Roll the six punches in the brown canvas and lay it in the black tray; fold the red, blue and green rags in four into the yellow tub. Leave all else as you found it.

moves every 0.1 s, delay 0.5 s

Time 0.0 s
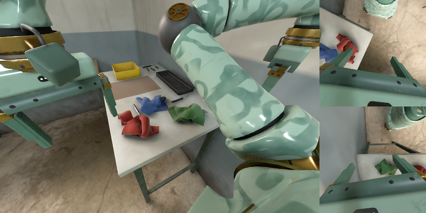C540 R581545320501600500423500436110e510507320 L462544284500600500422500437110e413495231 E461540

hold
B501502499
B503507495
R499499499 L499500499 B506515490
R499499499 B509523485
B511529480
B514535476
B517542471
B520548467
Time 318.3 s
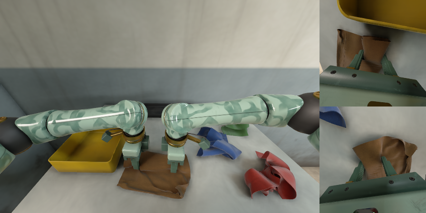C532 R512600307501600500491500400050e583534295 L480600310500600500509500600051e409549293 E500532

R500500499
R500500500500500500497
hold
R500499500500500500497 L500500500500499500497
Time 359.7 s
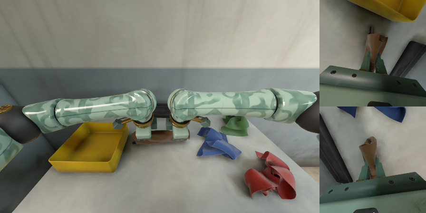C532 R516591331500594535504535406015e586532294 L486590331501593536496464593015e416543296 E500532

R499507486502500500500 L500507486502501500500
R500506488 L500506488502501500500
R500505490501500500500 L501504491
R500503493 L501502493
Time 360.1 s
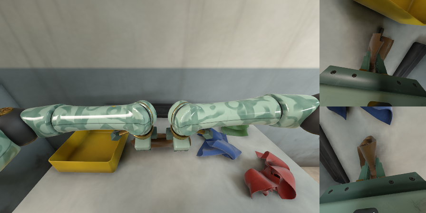C532 R517595325500592540503540408015e588533294 L486594325500592540497460592015e414544295 E500532

L500501496
hold
L500499499
hold
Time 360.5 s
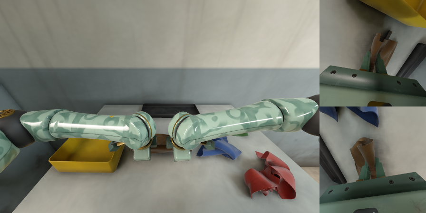C532 R516598320500591542503542409015e587534294 L486597320501590543497458590015e413545295 E500532

hold
hold
hold
hold
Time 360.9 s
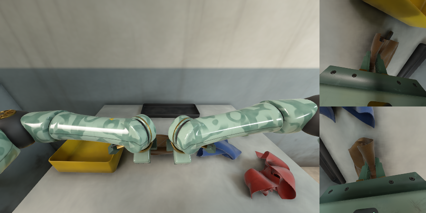C532 R516599319501590543503543410015e587534294 L487598319501591542497458591015e414546295 E500532

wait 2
R500499499501500500508 L500499499501500500508
R500500499
R500501500500500500510 L500500499500500501510
hold
R500499499500500500490 L500500500
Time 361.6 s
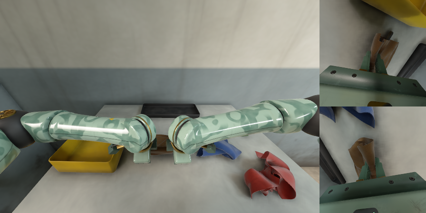C532 R516599319501591543503542410015e587534294 L487598319501591542497458591015e414546295 E500532

R500499499500500500490 L500499499500500500490
R500500499 L500499499500500500490e499505500
Le499505500
R500500500500500500506 L500500500500500500506
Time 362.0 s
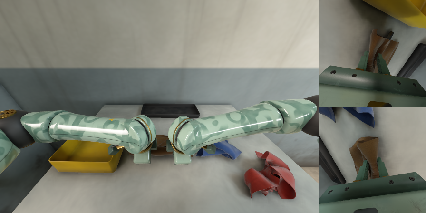C532 R516599319501590543503543410026e587535294 L487598319501590543497457590026e414546296 E500532

hold
R500499500500500500506 L500499500500500500504
R500498501 L500499501
R500498502500500500506 L500499502500500500506
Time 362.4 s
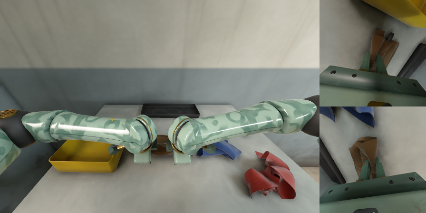C532 R516599319501590543503543410016e587535294 L487598319500590543497457590016e414546296 E500532

R500498502 L500498502
R500498502500500500506 L500498502500500500506
R500498502 L500498502
R500498502500500500506 L500498502500500500506
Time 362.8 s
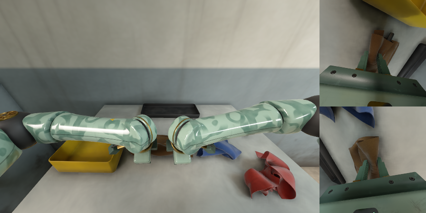C532 R516599319501590543503543410026e587535294 L487598319500591543497458590026e414547296 E500532

R500498500 L500497500
R500497497501500500504 L500496498500500500504
R500494495 L500494496
R500492495 L500493494
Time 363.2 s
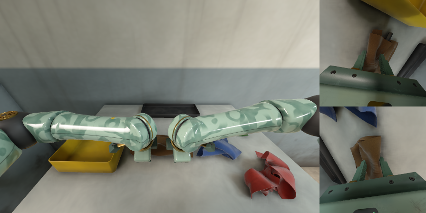C532 R516599320501590543503543410038e587535294 L487597320500591542497458591038e414547296 E500532

R500491495 L500492494
R500491494 L500491494
R500491494 L500491494
R500491494 L500491495
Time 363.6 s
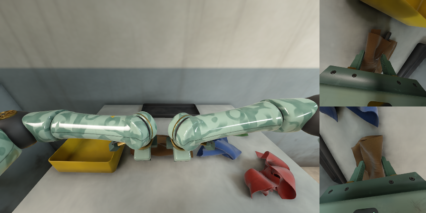C532 R516598320501590543503543410048e587534294 L487597320500591542497458591048e414546295 E500532

R500491494 L500491495
R500492495 L500491494
R500491495 L501491494
R500492495 L501492495
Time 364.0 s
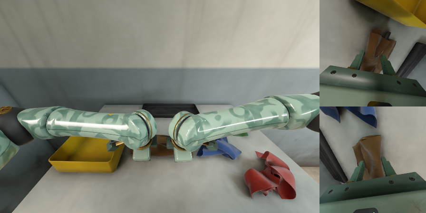C532 R517594318501590543503543410048e588531293 L487593318500591542497458591048e414543295 E500532

R500495496 L500494497
hold
hold
hold
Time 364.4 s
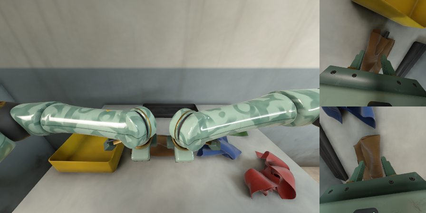C532 R516591316501590543503543410048e588528293 L486590316500591542497458591048e414539295 E500532

R500499502498500500500 L499499501499500499500
R500498505496500500496 L498499502497500499494
R500497510494500500500 L496498505495501500500
R501496514493501500492 L494497507492501501495
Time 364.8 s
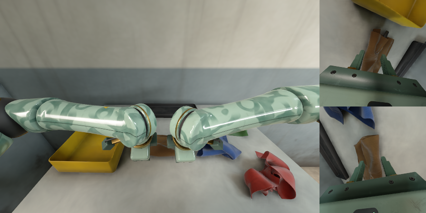C532 R516589314501590543503543410048e588526292 L487587314500591542497458591048e414537295 E500532

R502495516491501501500 L492496509490501500500
R502495518489500501497 L492496510489500500494
R502494520488500500500 L491495510489500500500
R502494519489501500496 L491495510489501500495
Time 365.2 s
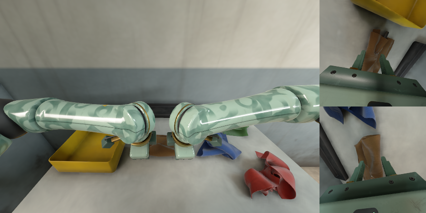C532 R516588316501592539503539408044e588526292 L486587315501592539497461592042e413538295 E500532

R501494519489501500500 L491495510489501500500
R501494519489501500500 L492496510489500500496
R502494518490501500500 L492495510490500501500
R502495515492500500497 L493496508492501501500
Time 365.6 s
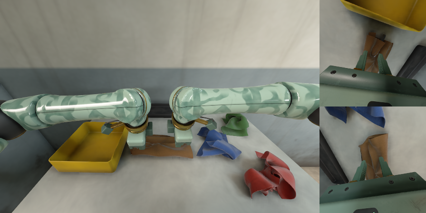C532 R517587324500597525502525403037e588528292 L483586319501597525498475597031e411538294 E500532

R501496510494500500500 L495497505494501500500
R501497507496500500500 L497498502496500500500
hold
L500499500500500500497
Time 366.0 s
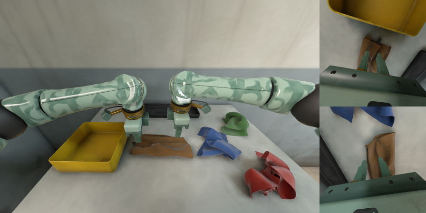C532 R518584332500600508501508400033e583528294 L479584324501600508499492600022e411538294 E500532

L500499500500500500497
hold
hold
hold
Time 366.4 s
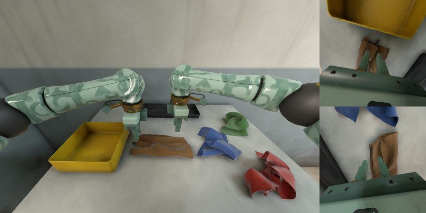C532 R518583336500600499501499400030e578529296 L477583326500600500500500600022e412537294 E500532

L498501499500500501500
L495502500500500502494
L491503502500500504500
L488504503500500506495
L486506503500500507500
